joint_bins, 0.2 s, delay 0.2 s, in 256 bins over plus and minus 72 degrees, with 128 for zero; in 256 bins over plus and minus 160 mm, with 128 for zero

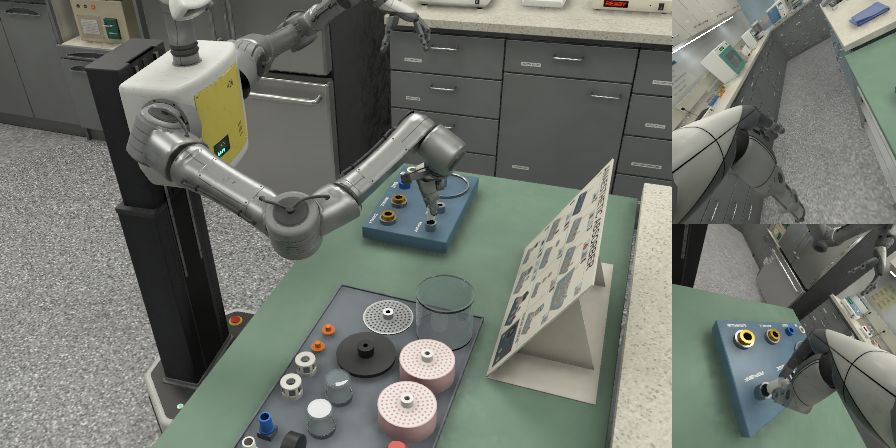R joints 68 35 -49 90 103 -80 -60, 637 -13 102, 13 8 -99, -51 86 0, 5, tips 16 35 134, 17 66 135, 7 48 68, -11 47 60. L joints -6 80 38 132 73 -99 50, 444 540 275, -1 -1 -100, -93 -36 1, 104, tips 9 10 133, 25 -112 135, 7 -113 135, -11 -113 131. Torso joints 697. Base. Camera 888 -1304 954, -29 77 -56, 95 31 -7

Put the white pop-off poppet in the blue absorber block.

128 128 128 128 128 128 128 0 128 128 128 128 128 128 128 128 128 128 128 128 128 128 128 128 128 128 128 255 128 128 128 128 128 128 128 128 128 128 128 128 128 128 128 128
